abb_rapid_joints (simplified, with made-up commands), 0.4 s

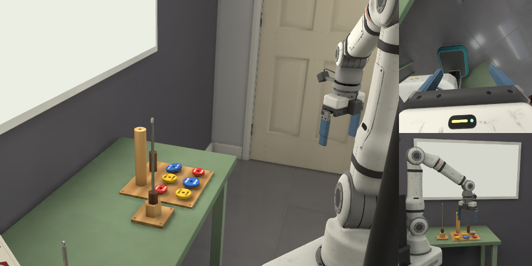R joints 40 -6 130 0 56 -40, 306 -207 285, 0 0 -100, 0 -100 0, 110. Torso joints 479. Base. Camera -389 748 762, 75 -53 -40, -57 -82 3
MoveAbsJ [40.1,-6.3,130.2,0.0,56.1,-40.1], v10, fine, tool0;
g_MoveTo 110.0;
Set_torso [479.4];
Set_base [0.0,0.0,0.0];

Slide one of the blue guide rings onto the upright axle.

MoveAbsJ [39.8,-6.0,130.0,-0.1,56.1,-39.7], v30, fine, tool0;
Set_base [10.5,0.1,0.0];
